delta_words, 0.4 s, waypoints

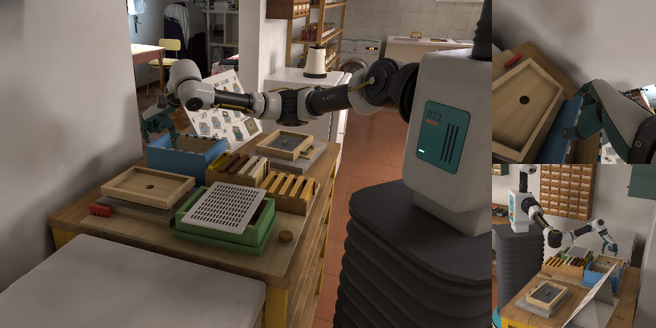R -243 396 1012, 6 99 16, -95 1 32, 48, tips 15 4 124, 15 90 125, 6 43 74, -10 40 66, -21 39 59. Base. Camera 572, 1 42 91, 100 -1 0

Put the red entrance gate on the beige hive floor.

R right 1 up 1 away 1 tipaway 0 close 1t500500500i500500500m500500499r500500500l500500499 B555548607
